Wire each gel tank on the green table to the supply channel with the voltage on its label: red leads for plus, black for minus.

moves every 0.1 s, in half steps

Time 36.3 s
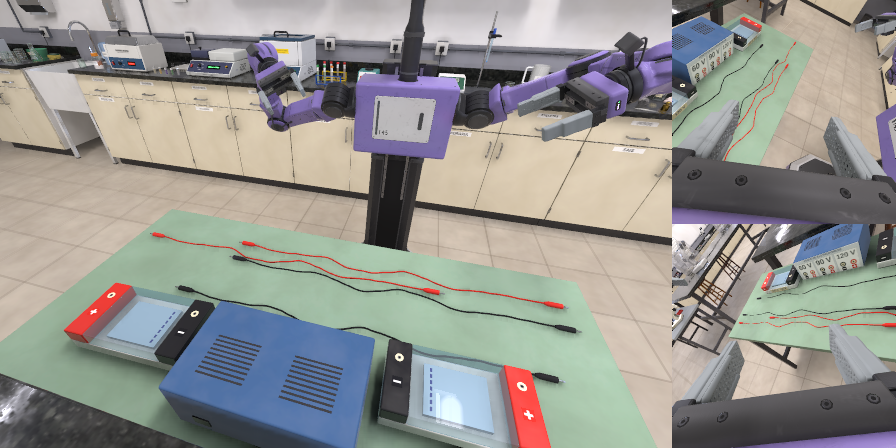C536 R464557471542540418413542475094e438599571 L595546400411545505499486599094e669537475

hold
B504500498
B514500494
B529500487
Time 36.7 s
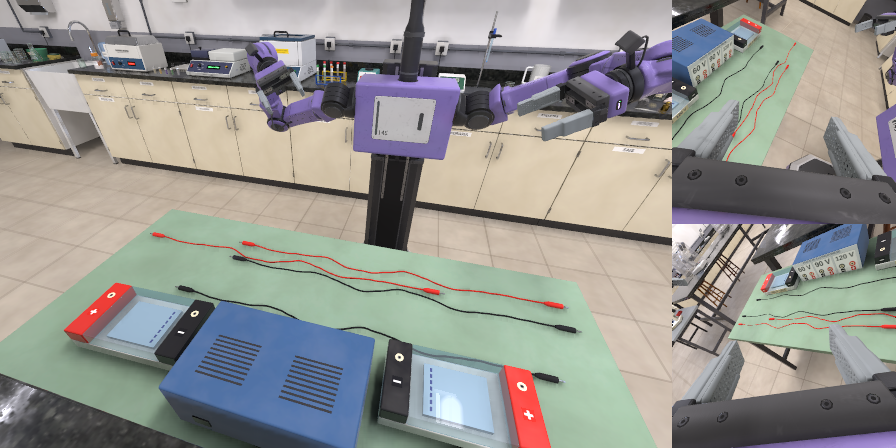C536 R463556470541539418412542476094e438599569 L593545397411545506500487599094e668537472

B542499481
B553499476
L495504491 B559499474
B562498473
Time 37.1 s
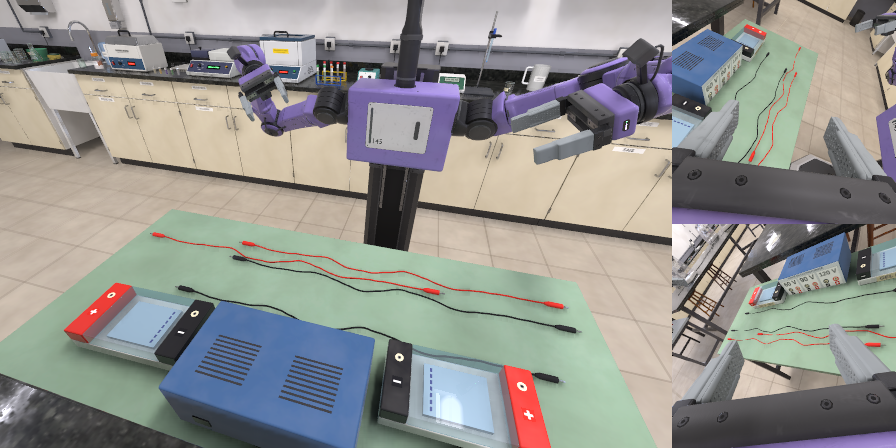C536 R452557454535540415411542482094e435599557 L577546372412545512507486599094e659537446

R499500503 B561498472
B557499476
B548499481
B537499484
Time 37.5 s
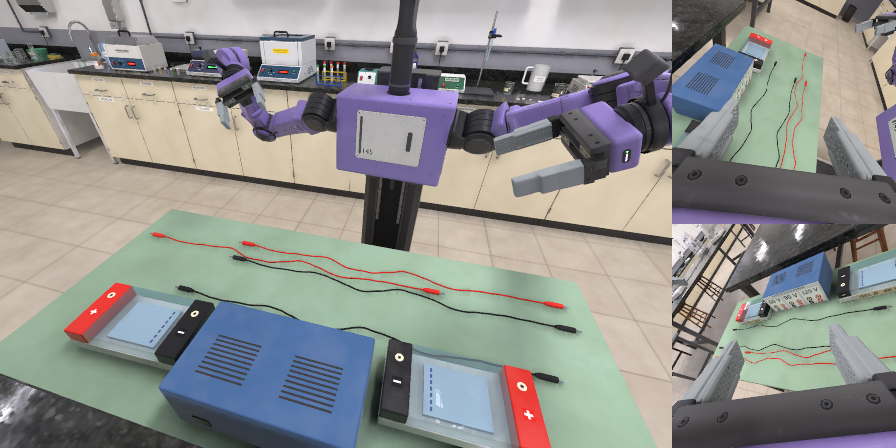C536 R441557440530540413410542488094e431599543 L560547350413545518513486598094e646537415

R505496506 B523500489
R504496507
hold
L506496508
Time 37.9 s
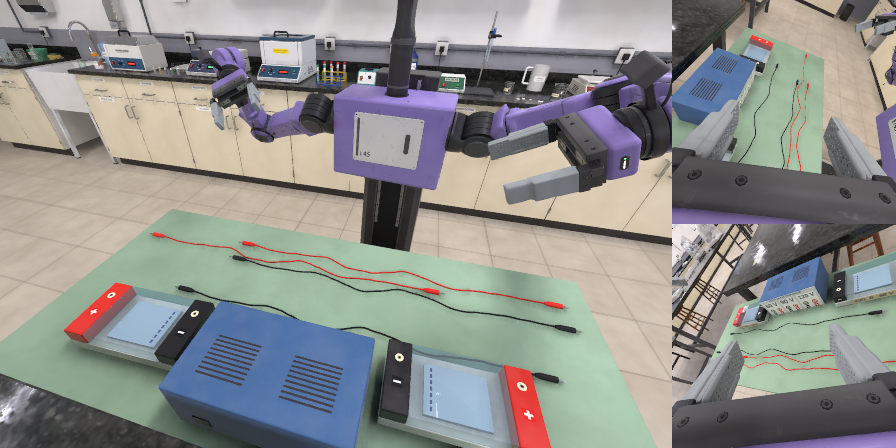C536 R439557438529540413410542490094e429599540 L556546346413545520515486598094e642537408

hold
hold
hold
hold
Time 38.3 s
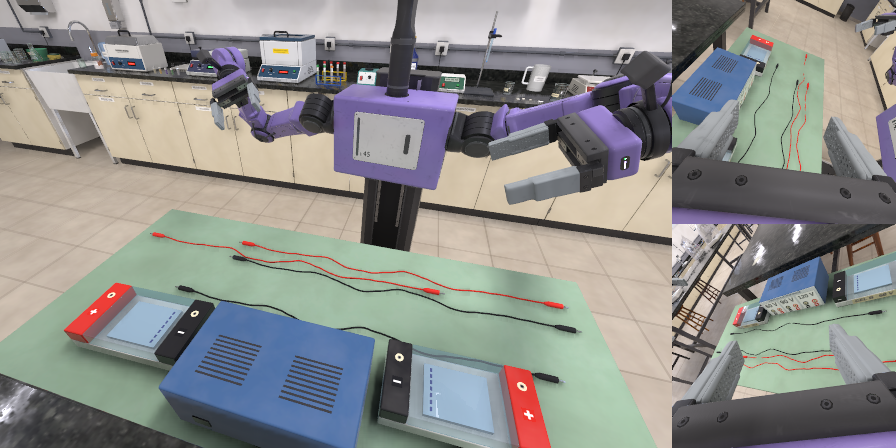C536 R438557437528540413410542490094e429599540 L556546345413545519515486598094e642537408

hold
hold
hold
hold
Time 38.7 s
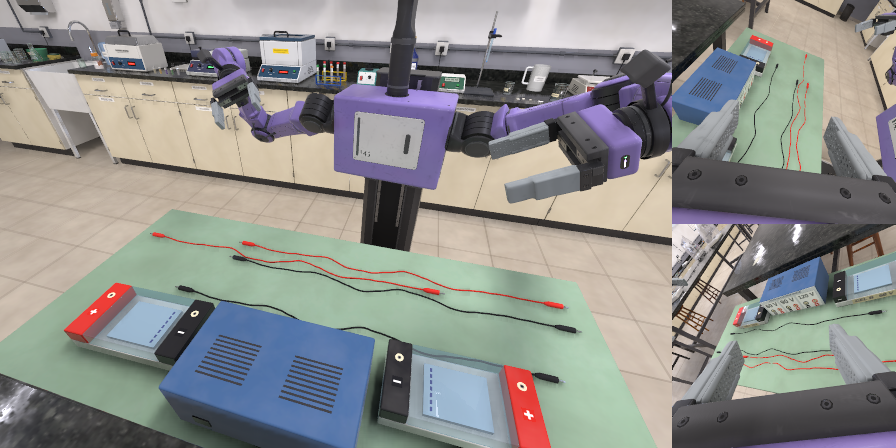C536 R439557438528540413410542490094e429599540 L556546346413545519515486598094e642537408

E502509
E507530
E513551
E514558
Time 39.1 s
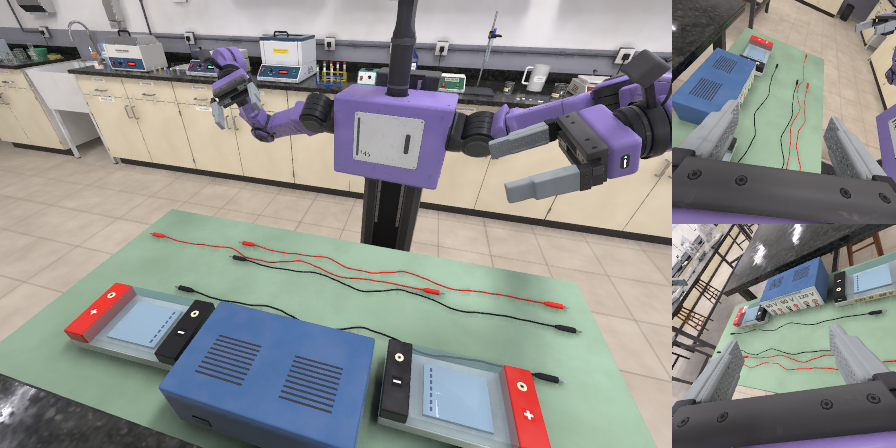C536 R439557438528540413410542490094e429599540 L556546346413545519515486598094e642537408

E511543
hold
hold
hold
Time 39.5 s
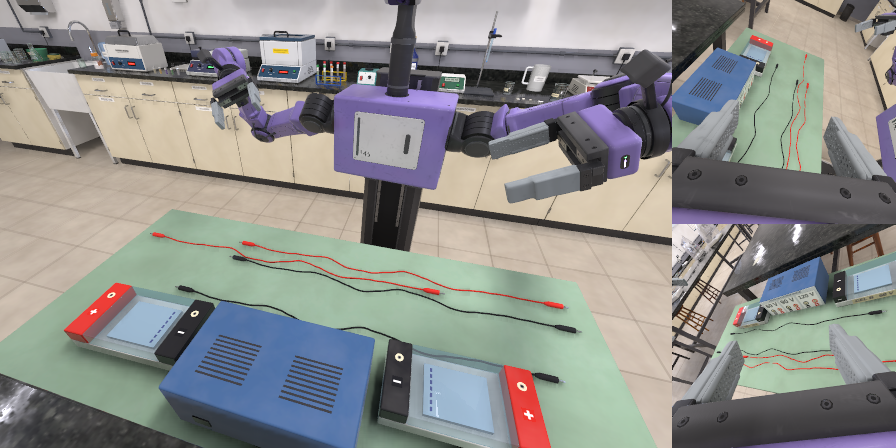C536 R439557438528540413410542490094e429599540 L556546346413545519515486598094e642537408

hold
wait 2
R493498494502504499460 L501510506495506498460
R484496487506510499460 L502522514490514496460
R468494477512520497460 L501544528482528493460
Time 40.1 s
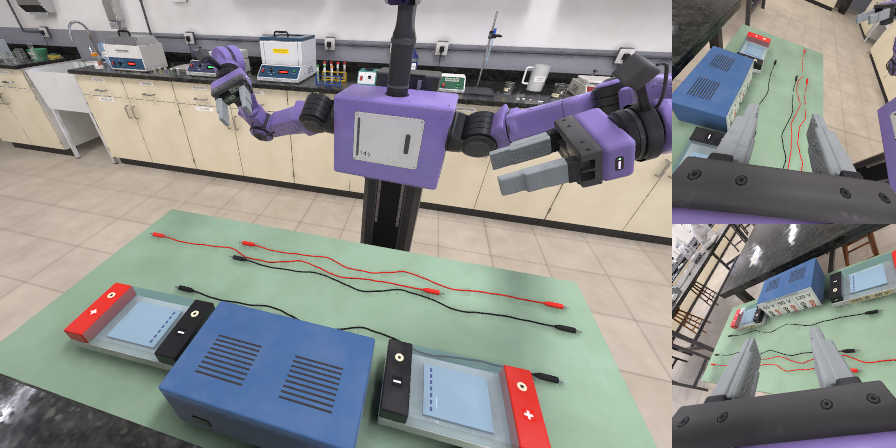C536 R437556436525542413410542494054e429598539 L556548347415547522520490598054e642537408

R456492464518528497482 L503564538476538489484
R447492453521532493500 L504578546469548487500
R446492445523536492500 L507582547466552486500
R447494438522536491500 L511580545464554487500
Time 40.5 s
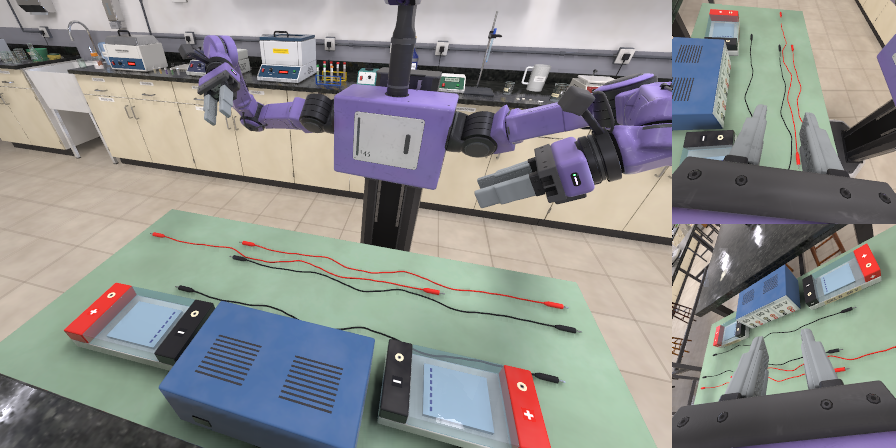C536 R428555428510553416413545517037e422587535 L557562355427559535547506588038e642538407

R452496429521538489500 L515580541466554486500
R456502423521536487500 L518576538467556488500
R463510418522536484500 L523572534467556490500e498512490
R468522414521536482500 L525570528466556493500
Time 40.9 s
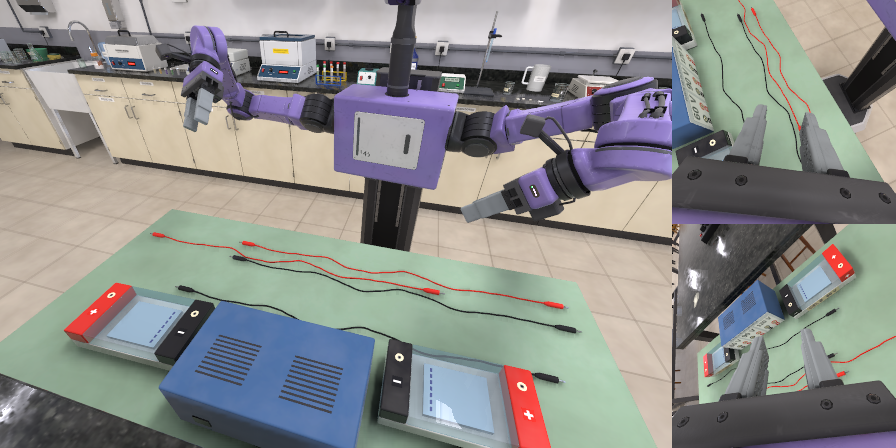C536 R421555416499562422421548539037e415573525 L560574361443570542571517568038e641540405

R474530413521536482500 L528566525466556493500
R478540414521536482500 L530564520469558494500
R482548416522534484500 L530560515471558493500
R486558421522534484500 L530556509472560495500
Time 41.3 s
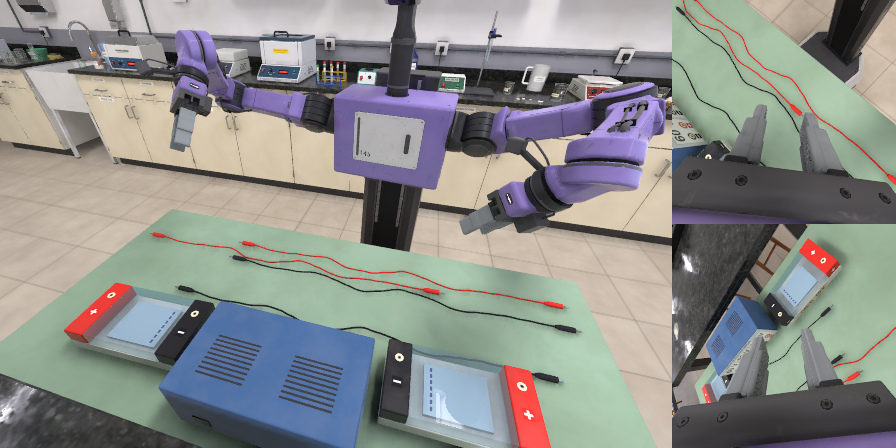C536 R416563399490574434440549563037e412562511 L566587366464582544592524530038e641542404

R489566424522534486500 L532554504472560495500e498514490
R493572431523534488500 L534550499472560495500
R494576435524534490500 L534550494473560494500
R495582441523534492500 L535546490476560495500
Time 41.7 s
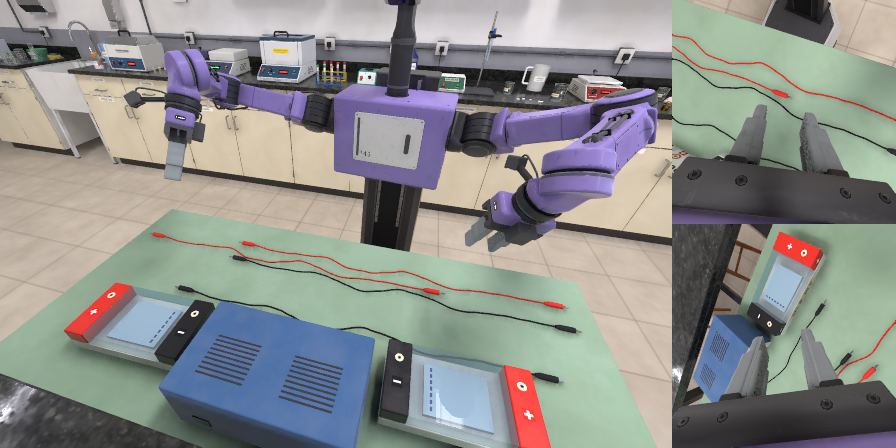C536 R415576386483584448458542581037e413555496 L572596365483590539597523489038e641544403

R497586447524534494500 L535544485476560495500
R496590454525534498500e518486414 L534540479478560494500
R496588460526534500500e520492415 L535538474477562492500
R495588467526536504500 L534536468479562492500e497518488
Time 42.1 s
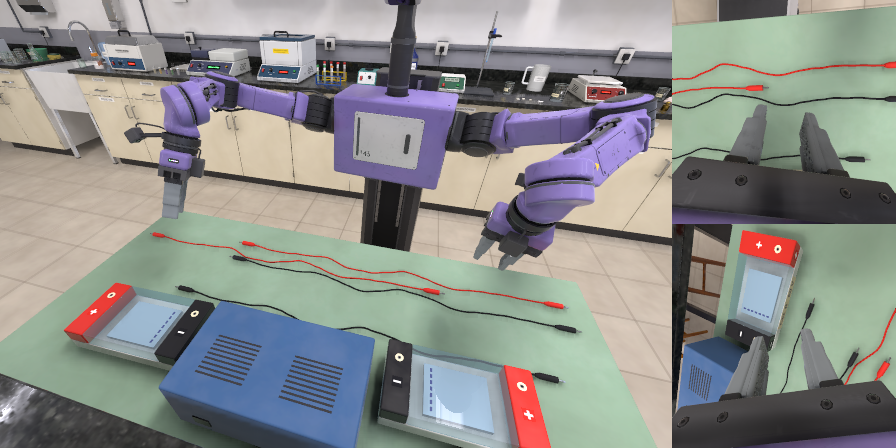C536 R414592378476591466478528593037e416552481 L578604361500595530586515451038e641546401

R493588475525536507500 L533534464481562491500e497520488
R490584481524536510500 L533532460483562490500e498520490
R488578488523534512500 L535530455483562490500e495518489
R483570492520534517500 L533528449484562487500e495518489
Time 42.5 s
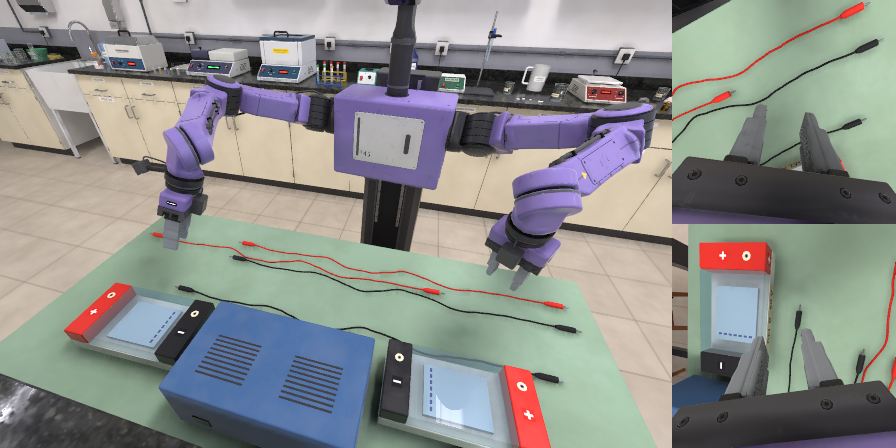C536 R412607375465593487498513599037e421552467 L584610354515598516561504421038e640549399

R483564496519532520500 L533526445487562486500e493518488
R480556500518532523500 L533526440488564483500e489520485
R479550502516530523500 L536526437492564482500e489520485
R480550504514528522500 L538528432493562479500e489522485
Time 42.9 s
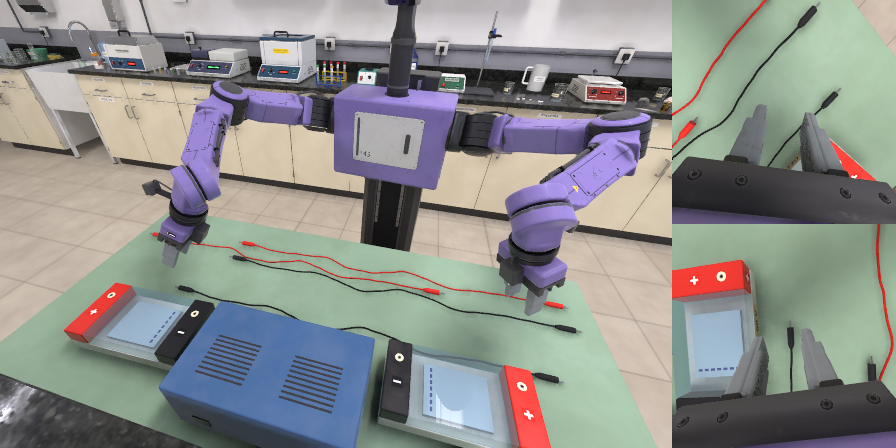C536 R409617374452587506517503599037e428554455 L590614343528596502525494403038e638553397

R483554505510522519500 L539530429497560477500e486526482
R489564505508514514500 L543536423500560474500
R494568502 L545542422505558472500
R498560501 L546554428509552475500
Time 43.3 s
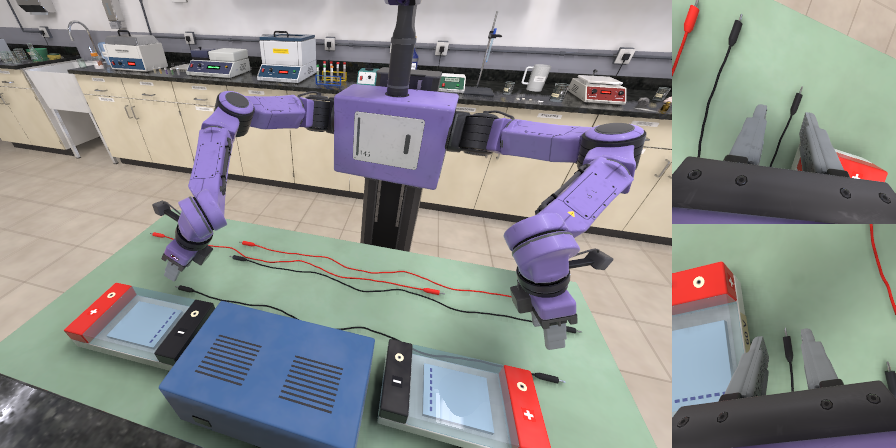C536 R407628375446583514525500597037e432559448 L598621329542590491488495401038e635557393

R498544501 L540562442508542479500
R500522500500500500500 L526562465505526487500
L513554484501512493500
L503536497
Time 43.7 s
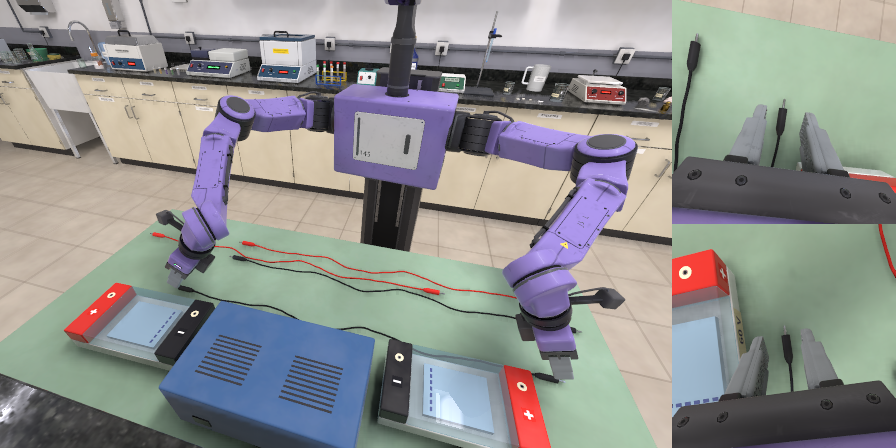C536 R407633375446583514525500597037e433561447 L603632323547587487473500404038e632562390

R501500502
hold
hold
hold
R500508500500500500481 L500508500500500500481
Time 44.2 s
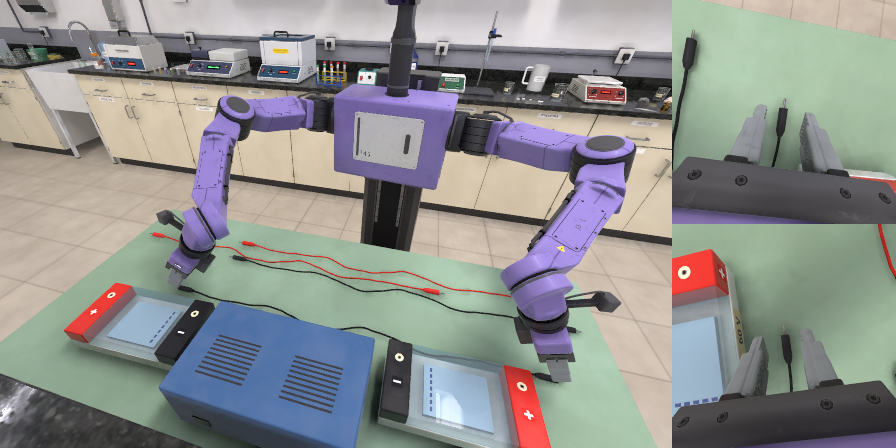C536 R407633375446583514525500597037e433561447 L603633323547587487473500404038e631563390

R499518498 L500518500
R499534498500502500500 L499534498500498500500e497518497
R499542498 L497542499
R500542500 L497542499
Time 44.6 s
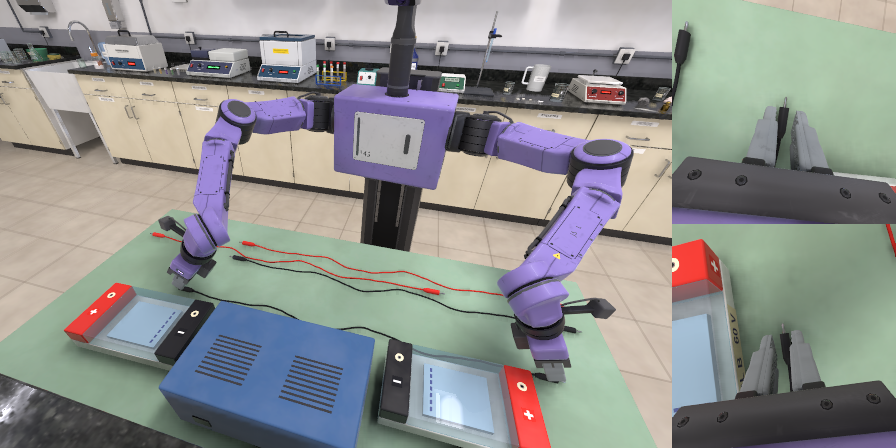C536 R407636375446583515526500597018e434564446 L603637323547587487473500404019e630565389

R500534500 L498534501
R501524502 L501522502
R500514500 L501514502
R500508500 L500506500
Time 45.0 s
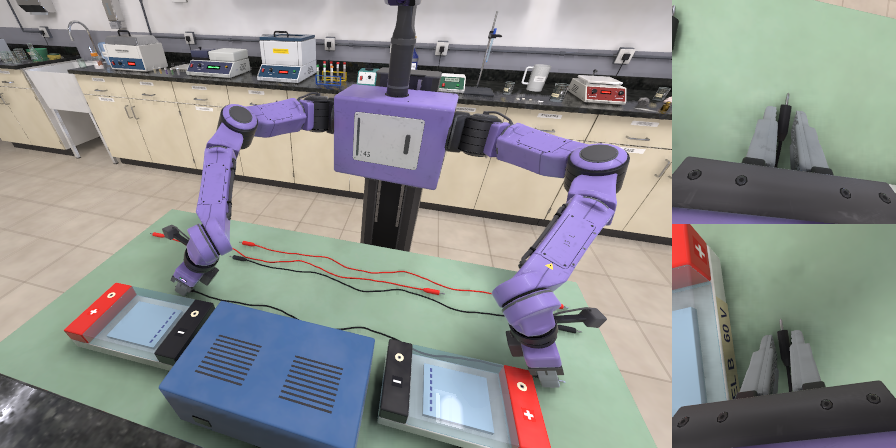C536 R407642375446583515526500597018e434566445 L602643323547587487474500403019e630567389

hold
hold
R500502500500500500482 L500502500500500500481
hold
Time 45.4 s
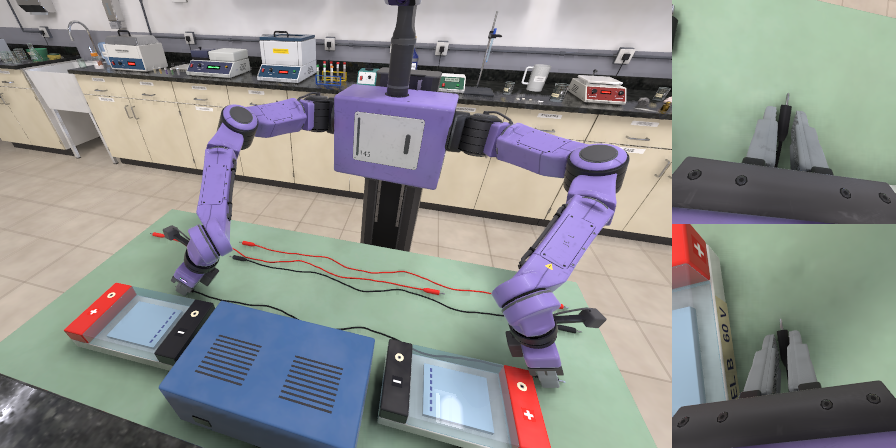C536 R407643375446583514526500597011e434566445 L602643323547587487474500404019e629567389

hold
hold
hold
hold
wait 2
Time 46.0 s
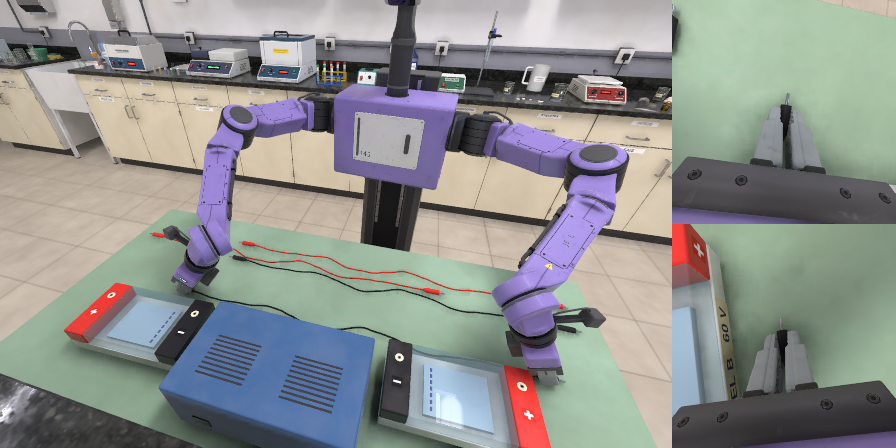C536 R407643375446583514526500597011e434566445 L602643323547587487474500404011e629567389

R502496499496502495500 L502494504500502500500
R502488499491506489500 L502482510500506500500
R506472498482512477500e471484530 L504460520500514500500
R507458497476516469500e463482542 L501444532500520500500
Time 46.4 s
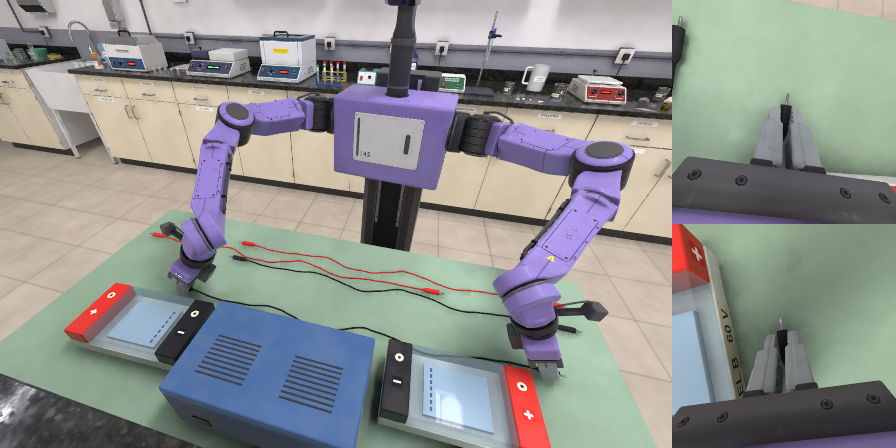C536 R407640374454588511530504595011e432565447 L603639325547587484468500405011e632566390

R510448493470520461500e458484550 L484440539500528500500
R515448489468520459500 L459448541500534500500
R520452481468520459500 L421464540500540500500e504488505
R524458475470520461500 L394478541500546500500e480492489
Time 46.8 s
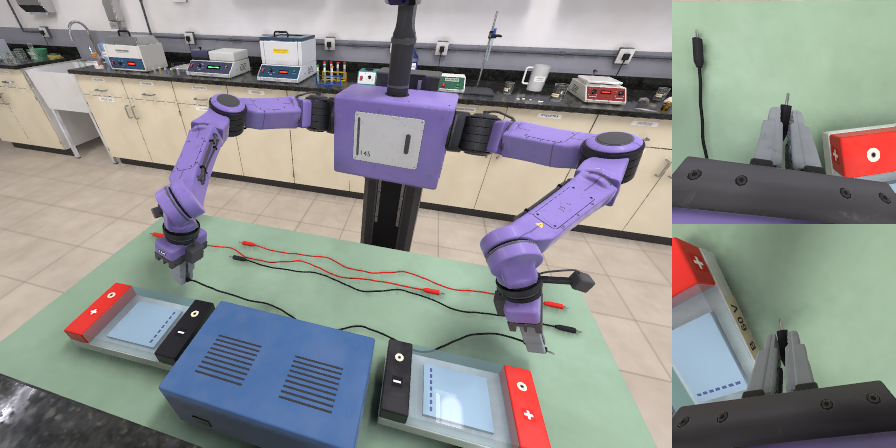C536 R410631372477597497544513589011e425562456 L594630332542587474449499414011e638562394

R529462470471518462500 L372488541502550499500e463492479
R532464467472518464500 L361492542502554499500e451494473
R534466464472516464500 L358494543500554500500
R534466464474516463500 L358494543501554502500
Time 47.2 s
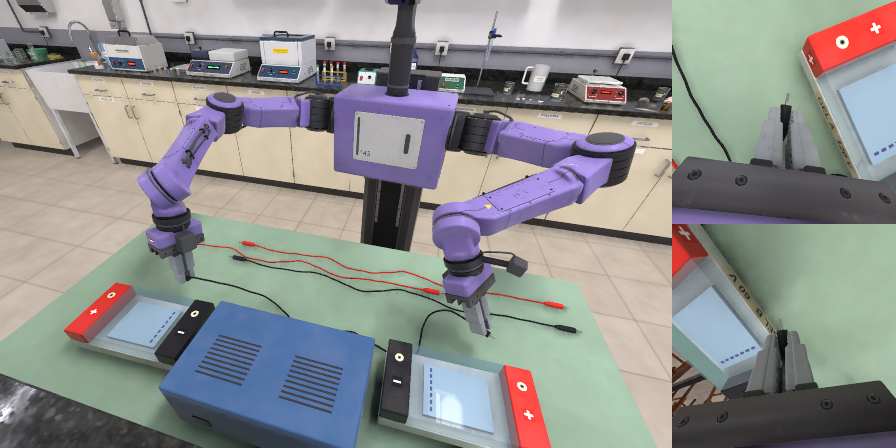C536 R416625366498598481557517580011e423561460 L569629340532587462424500436011e630561389

R534466464474516463500 L358494545501554502500e434496474
R534466464472518464500 L358494543501554502500e426498475
R534466464472518464500 L358494543500554500500e423502476
R534464462473518466500 L358494543499552503500e420502480
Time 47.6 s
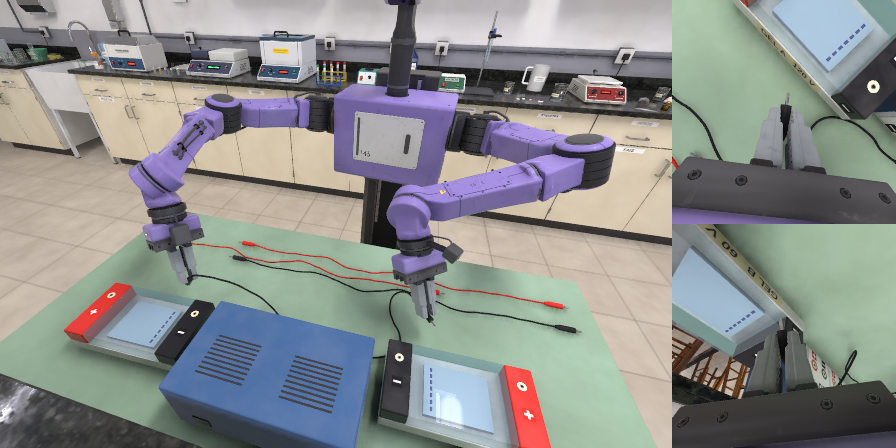C536 R422619359517592464569515571011e421563463 L544627348518587454407501464011e616560385

R532466463472516464500 L364496538501552502500e426510484
R530472463472516464500 L375498527501550502500e432514488
R522484465470518461500 L395504510501548502500
R515496463469520459500 L415510490499544503500
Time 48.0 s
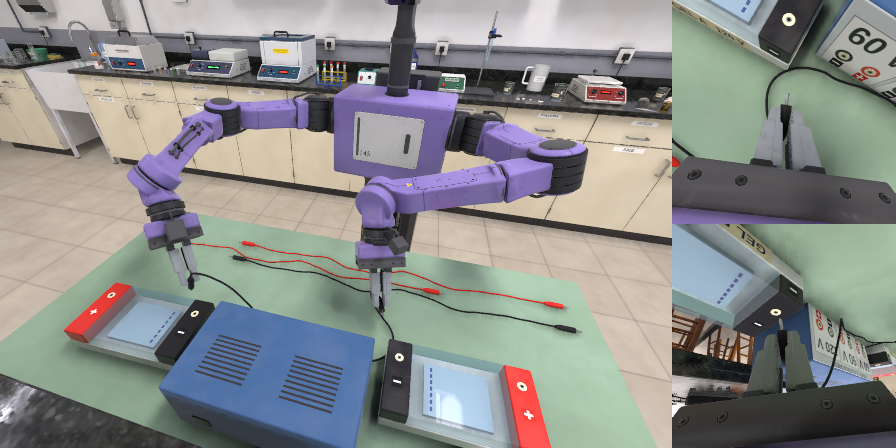C536 R427614353531578446579510560011e419566465 L522628352503587451400500494011e603562382

R507512465468520459500 L438518468499540503500
R502520469469518463500 L457522449498536501500
R499520477474516470500 L472526438498532501500e501536497
R497514484482512479500 L480526439498530501500e501538497
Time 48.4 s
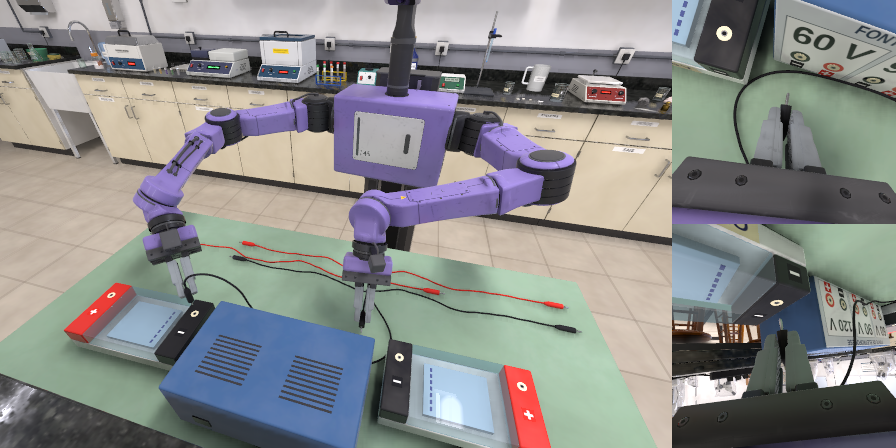C536 R428617348539561431586502551011e417574468 L514631345493587452401500514011e600567381

R499508492491506489500 L487520449499522503500
L493512464498514501500
L500506478500508500500
hold
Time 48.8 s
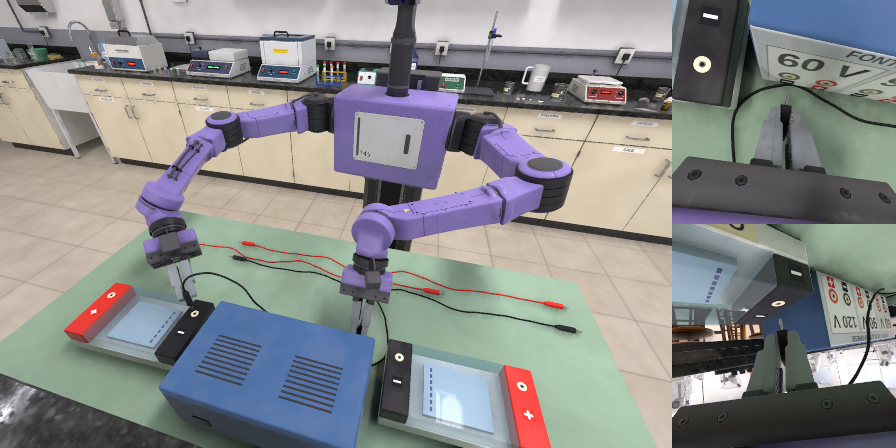C536 R427618347540556428587500549011e417576469 L512634338487587452403500526011e600571381

hold
hold
hold
L501500497
R500504500 L500500496
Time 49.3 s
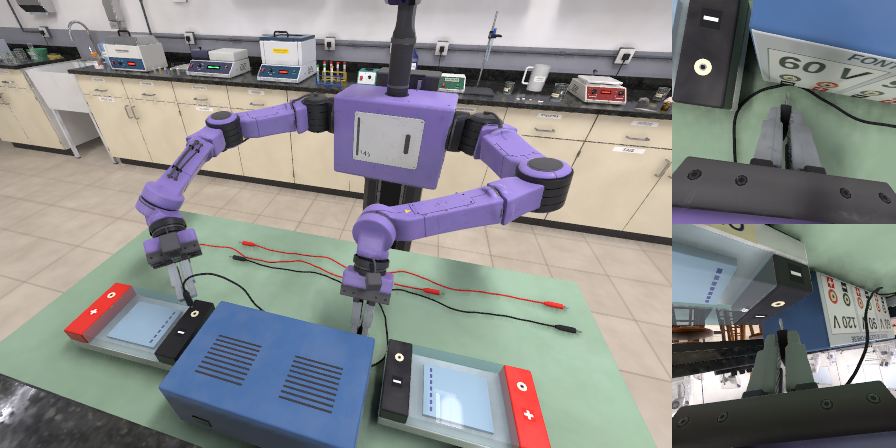C536 R427618347540556428587500549011e417576469 L512634338487587453403500526011e600571381

R500508500 L499500492
R502510499 L498500490
R502512499 L499500487498498501500
R502512499 L499500487
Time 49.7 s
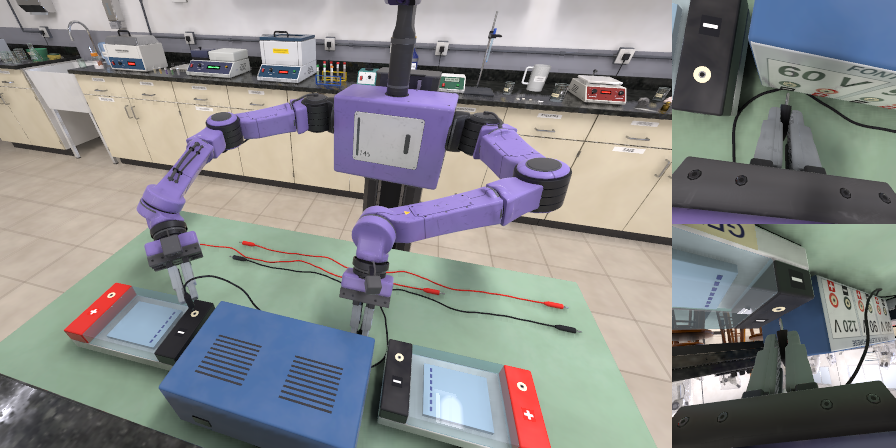C536 R428620346540556428587500549011e417577469 L512634336488587452403500525011e599571381

R501514502 L499500487
R501512502 L497500488
R500514500 L497500488
R500514500 L497500488
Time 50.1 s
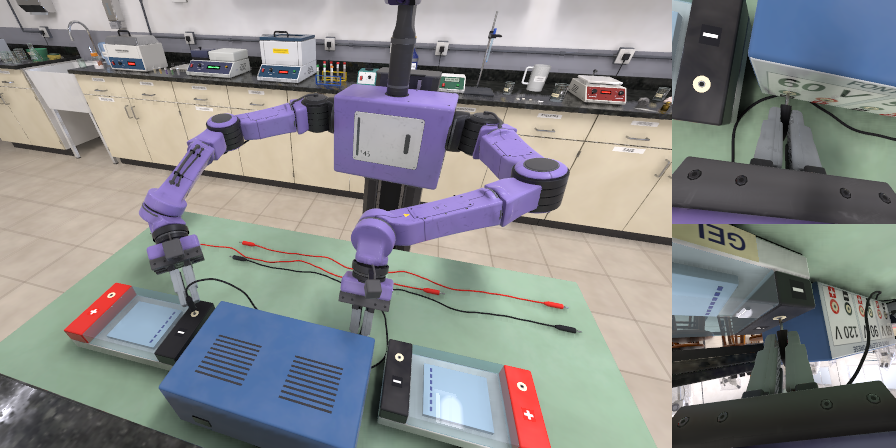C536 R428622347540556428587500549011e417578468 L512634334488587452403500525011e598571381

R500514500 L497500488
R500514500 L496500486
R500516500 L498500486
R500520500 L497500484
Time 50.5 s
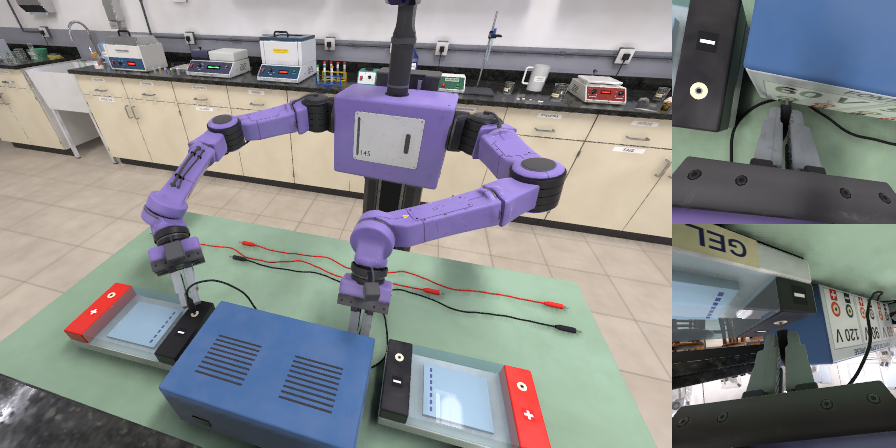C536 R428623347540555427588500548011e417579468 L511634332487587452403500525011e597571381

R500522500503498501500 L497500484
R500524500 L497500482
R500526500 L496500480
R500530500 L496500476498500501500
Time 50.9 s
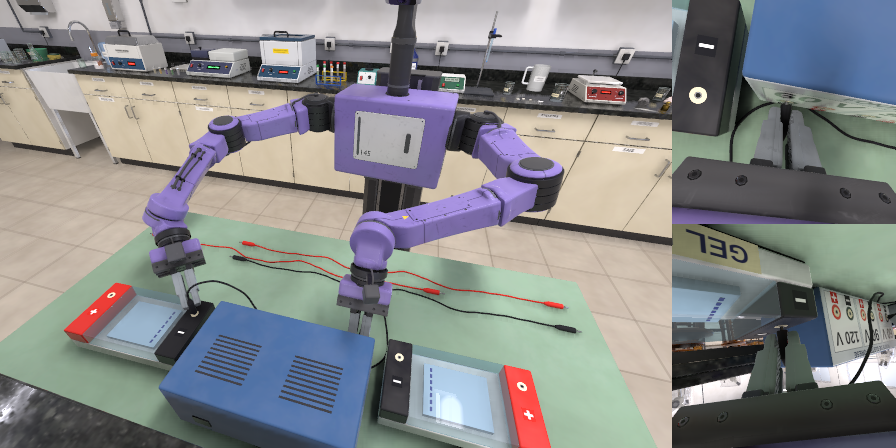C536 R428624347540554426587501549011e418580468 L511634331488587453403500525011e596571381

R502532499 L495500474e497508499
R502536499 L495502474
R502536499 L496502476
R502538499 L495502474
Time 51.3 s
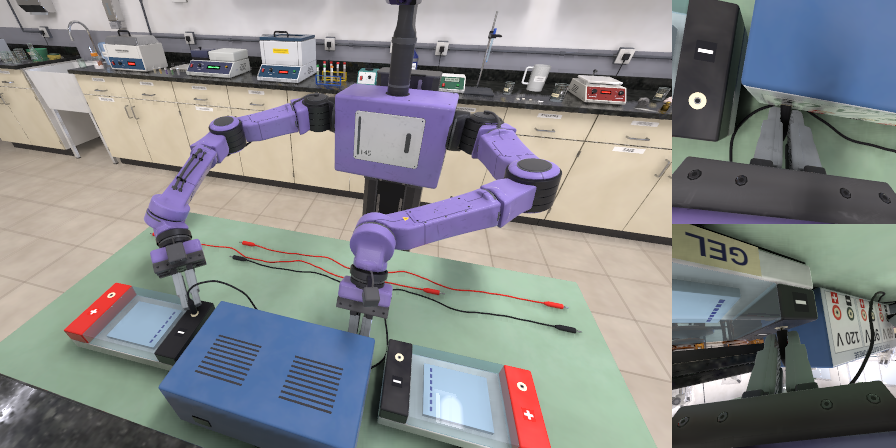C536 R428625347540553425588502548011e418581468 L511634330487588454403500526011e595572381

hold
hold
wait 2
R502520499 L498500486
R503512501 L501500491
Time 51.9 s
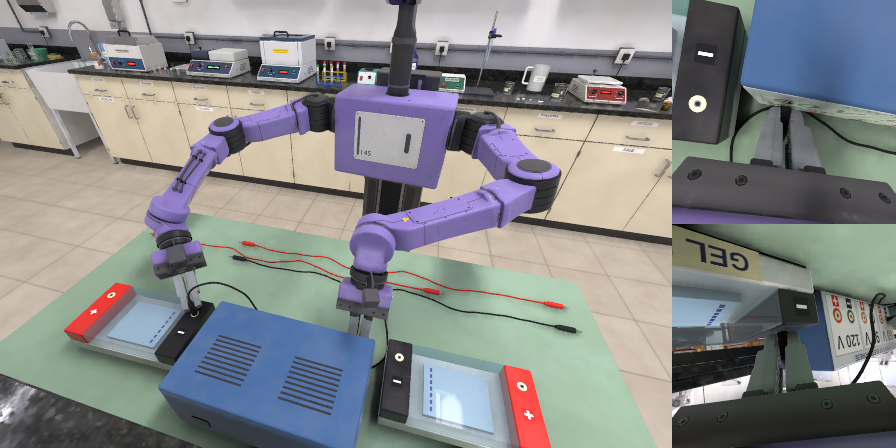C536 R428626347540554426588501548011e418581468 L510634330488588454403500526010e595572381

R501506502 L501498493
R501502502504498500515 L502498495496498502515
L501498497
L500500500
